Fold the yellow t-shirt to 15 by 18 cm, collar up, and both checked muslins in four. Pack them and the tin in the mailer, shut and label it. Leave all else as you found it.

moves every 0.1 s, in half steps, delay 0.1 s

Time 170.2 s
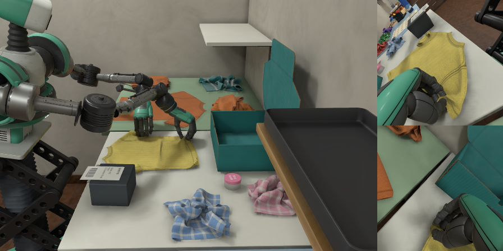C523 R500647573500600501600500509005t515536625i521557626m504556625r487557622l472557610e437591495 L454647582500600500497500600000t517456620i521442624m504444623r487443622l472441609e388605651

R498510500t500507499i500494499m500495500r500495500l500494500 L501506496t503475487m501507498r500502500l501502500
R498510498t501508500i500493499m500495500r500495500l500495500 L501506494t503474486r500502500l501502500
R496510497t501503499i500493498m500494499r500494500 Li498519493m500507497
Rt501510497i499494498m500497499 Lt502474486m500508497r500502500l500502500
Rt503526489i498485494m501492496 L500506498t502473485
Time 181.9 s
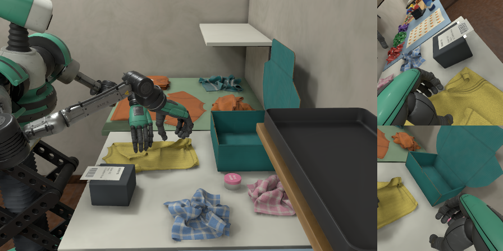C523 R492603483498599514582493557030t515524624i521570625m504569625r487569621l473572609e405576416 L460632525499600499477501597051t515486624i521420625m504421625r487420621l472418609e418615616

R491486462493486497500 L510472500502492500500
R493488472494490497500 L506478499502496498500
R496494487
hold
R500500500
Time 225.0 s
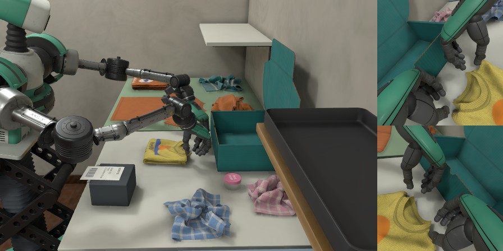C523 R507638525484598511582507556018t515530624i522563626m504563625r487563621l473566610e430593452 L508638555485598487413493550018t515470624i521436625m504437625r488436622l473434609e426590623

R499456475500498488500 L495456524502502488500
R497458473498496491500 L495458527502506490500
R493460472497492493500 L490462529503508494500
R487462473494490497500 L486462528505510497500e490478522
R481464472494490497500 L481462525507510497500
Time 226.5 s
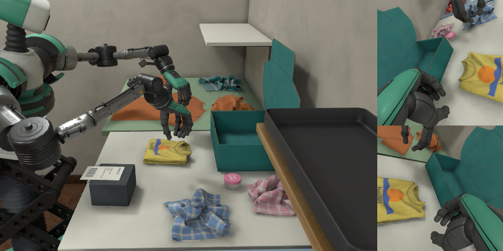C523 R491614504499600502570499571018t515530624i522563626m504563625r487563621l473566610e417583428 L491614574499600498425501566018t515470624i521436625m504437625r488436622l473434609e411581645

R482494488498496500500 L480494508502504500500
R491498494 L491498504
R496498497 L498498502
hold
hold
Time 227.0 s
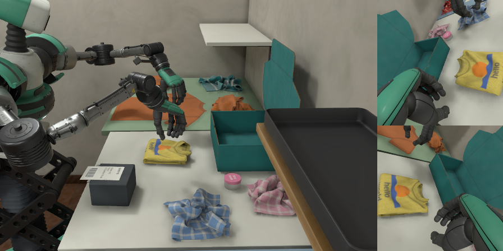C523 R487612502500600500568500573018t515530624i522563626m504563625r487563621l473566610e414583425 L487612577500600500427500568018t515470624i521436625m504437625r488436622l473434609e408580648

R500498498t500498500i499503499m500503500r500503500l500503500 L492500486498496498500t500503500i500497500m500497500r500497500l500497500
R501496494t500494500i499506499m500506500r500507500l500506500 L483502472498490498500t500508500i500492500m500491500r500491500l500491500
R502496490i500506500 L473506458499484496500t500511500i500490500m500489500r500489500l500490500e500496500
R503496486t500496500 L469508447499478496500t500508500m500492500l500492500e505496497
R501494482 L468512443497476493500
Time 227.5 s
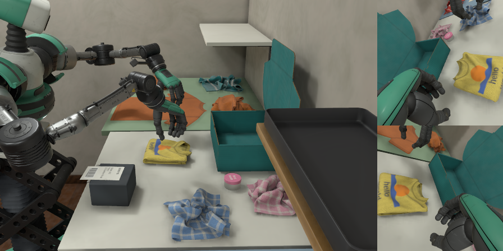C523 R488612500500600500568500573027t515526624i521568625m504568625r487569621l473571610e414582425 L484613572502600499422502563032t515476624i521430625m504429625r488429622l473427610e408580648

R502494480 L468516443497476493500
R502494478 L467520447497474495500
R502494478 L469524447497472495500
R503492474 L471530448497470493500
R503490472 L473534450497470493500
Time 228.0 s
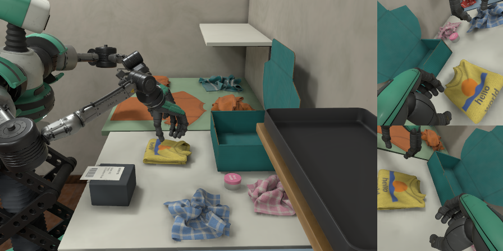C523 R488611496500600500568500573030t515524624i521569626m504569625r487570621l473572610e412582423 L477617559507600498411507546040t515480624i521426625m504426625r488425622l473423610e412582644

R504490468 L477538453497468493500
R502490466 L480540457496466491500
R501490464 L484546464496466491500
R501488462 L489548471497468493500
R502488460 L496554477499480496500e515528466
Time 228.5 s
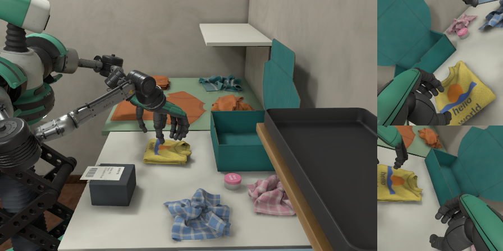C523 R489608487500600500568500573030t515524624i521569626m504569625r487570621l473572610e409581421 L471628546515599498402515515040t515480624i521426625m504426625r488425622l473423610e419591634

R502488458 L499558482e506522479
R501490462 L500558488e498522489
R502490466 L500552492e495522493
R501492474 L499540496e495516495
R499494482 L498530500e494512499
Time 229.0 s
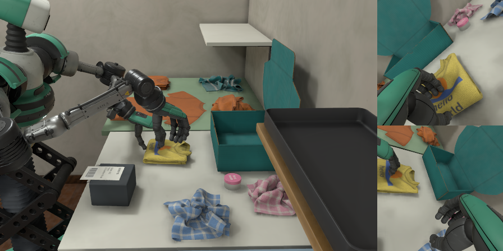C523 R489605477500600500568500573030t515524624i521569626m504569625r487570621l473572610e405579418 L470642541517599499402517507040t515480624i521426625m504426625r488425622l473423610e420598628

R500496490 L500516500e496506499
Le500502500
R500500500
hold
Lt501501500
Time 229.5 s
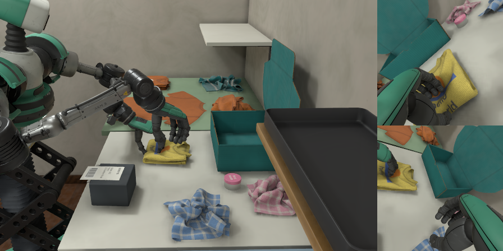C523 R489605474500600500568500573030t515524624i521569626m504569625r487570621l473572610e404579417 L470646541517599499402517507040t514480624i521426625m504426625r488425622l473423610e420599627

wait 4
Lm501500501
hold
Lt501501501
Lm500502500l500499500
Lt501496500i500505500m500506499r500505500l500503500
Lt500495500
L502504500i500505500m500506500r500505500
L502504500t500495500i500505500m499505500r500505500l500504500
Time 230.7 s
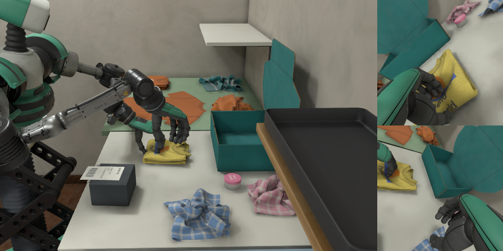C523 R489605474500600500568500573030t515524624i521569626m504569625r487570621l473572610e404579417 L470646541517599499402517507034t515479624i521429625m505430625r488428622l473425610e420599627

Lt500496500i500505500m499505500r500505500
Lt500495500i500505500m500506500r500505500l500504500
Lt500495500i500505500m500505500r500505500l500505500
Lt500495500i500506500m500505500r500505500
Lt500495500i500506500m500506500r500505500l500505500
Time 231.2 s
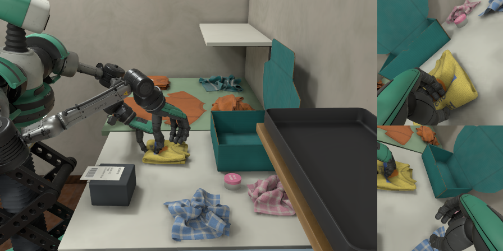C523 R489605474500600500568500573030t515524624i521569626m504569625r487570621l473572610e404579417 L471646541517598499402517507020t515472625i521436626m504437626r488436622l473432610e420599627

Lt500495500i500506500m500506500r500505500l500505500
Lt500495500i500507500m500506500r500505500l500506500
Lt500494500i500507500m500506500r500505500l500506500
Lt500494499i500508499m500506499r500506500l500506500
Lt500493499i500509498m500507499r500506500l500506500
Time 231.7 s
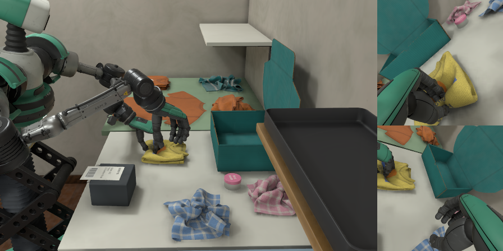C523 R489605474500600500568500573030t515524624i521569626m504569625r487570621l473572610e404579417 L471646541518598499402518507008t515467625i521443627m504444626r488443622l473440610e420599627

Lt500492499i500509498m500507499r500506500l500506500
Lt500497499i500503499m500504499r500506499l500506500
Lt501480493i499511496m501506497r500506499l500507499
Lt504465485i497519492m501510495
Lt506455477i497523488m501512493
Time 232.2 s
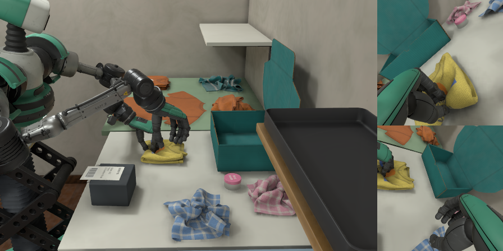C523 R489605474500600500568500573030t515524624i521569626m504569625r487570621l473572610e404579417 L471646541518598499402518507003t515467625i522449626m504449625r487451622l472449609e420599627

Li496522489m501511494
Lt505456477m502511494
L502506502i496524488
hold
Li496525488
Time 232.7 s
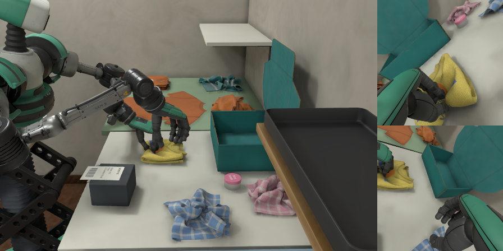C523 R489605474500600500568500573030t515524624i521569626m504569625r487570621l473572610e404579417 L471646541518598499402518507001t516465625i522448626m505450625r487453621l472451609e420599627

L502506500
L504506501
hold
L504506501
hold
hold
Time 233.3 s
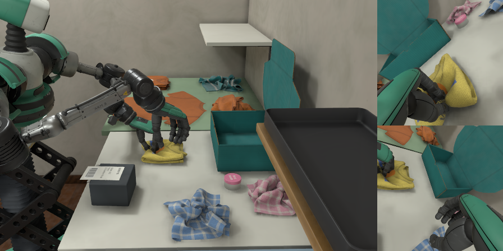C523 R489605474500600500568500573030t515524624i521569626m504569625r487570621l473572610e404579417 L471646541517598499402517507001t516465625i522449626m506450625r487453621l472451609e420599627

L502508500
L504508501
hold
L504508501
hold
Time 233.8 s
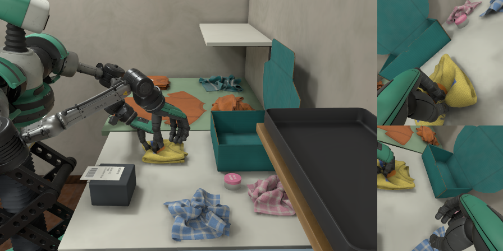C523 R489605474500600500568500573030t515524624i521569626m504569625r487570621l473572610e404579417 L472646541518598499402518507001t516465625i522449626m506450625r487453621l472451609e420599627

hold
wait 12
L502496502498500498500
L504482503500500492500
L506464501498500487500
L508450500499500484500
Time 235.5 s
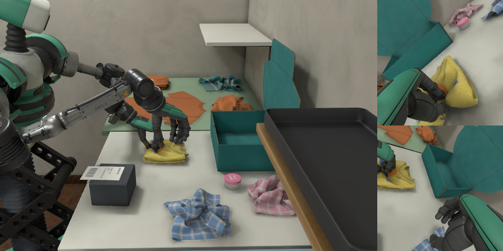C523 R489605474500600500568500573030t515524624i521569626m504569625r487570621l473572610e404579417 L473644541520598499402520507001t516465625i522449626m506450625r487453621l472451609e420599627

L508446502499500484500e505482505
L510444502499500484500e505480505
L514446503499498485500e506482503
L520448502499498485500e506482501
L520452504498500487500
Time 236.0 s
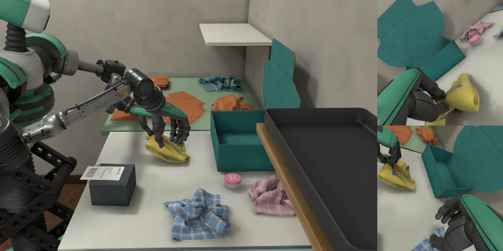C523 R489605474500600500568500573030t515524624i521569626m504569625r487570621l473572610e404579417 L476631541534594498406534506001t516465625i522448626m506450625r487453621l472451609e421595628

L522450504500500488500
L523450506500500488500
L523452506500498488500
L523452508498498487500
L525452509498498487500
